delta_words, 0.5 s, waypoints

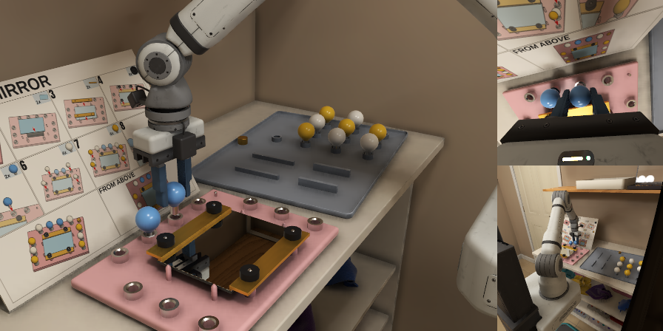R -124 401 771, 0 100 0, 66 0 75, 38. Base. Camera 475, 0 41 91, 100 0 0

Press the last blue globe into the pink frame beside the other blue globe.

R right 1 down 7 tipnear 1 close 38 B500500500
